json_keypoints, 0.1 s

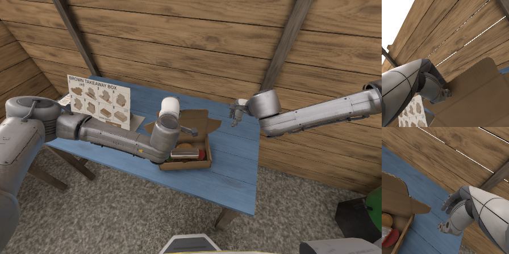R 602 -216 244, 3 17 -98, 98 -18 0, 32, tips 15 27 134, 25 74 136, 6 74 136, -11 75 131. L 617 36 293, 55 0 -83, -83 1 -55, 0, tips 17 -40 134, 18 -54 135, 6 -55 135, -11 -55 131. Base. Camera 134 -5 763, 64 -3 -76, -5 -100 0
{"right": {"points": [598.1, -236.5, 362.5, 576.7, -211.4, 244.3, 627.5, -220.6, 244.4], "thumb": [14.6, 26.6, 134.2], "index": [25.3, 74.4, 135.8], "middle": [6.4, 74.4, 135.8], "ring": [-11.1, 74.6, 131.4]}, "left": {"points": [550.5, 36.3, 393.3, 608.2, 36.2, 287.6, 624.9, 35.9, 298.6], "thumb": [16.9, -40.3, 133.7], "index": [18.3, -54.0, 134.8], "middle": [6.3, -54.6, 134.6], "ring": [-11.2, -55.4, 131.3]}, "base": [0.0, 0.0, 0.000]}

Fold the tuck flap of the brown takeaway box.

{"right": {"points": [598.4, -236.3, 362.2, 577.0, -211.3, 243.9, 627.7, -220.4, 244.1], "thumb": [14.4, 26.6, 134.2]}, "left": {"points": [530.1, 36.2, 382.1, 598.5, 36.1, 283.0, 614.0, 36.0, 295.7], "thumb": [15.9, -67.3, 121.7], "index": [20.2, -37.0, 126.8], "middle": [5.9, -48.7, 131.6], "ring": [-11.0, -52.2, 130.0]}, "base": [-0.1, -0.2, 0.000]}
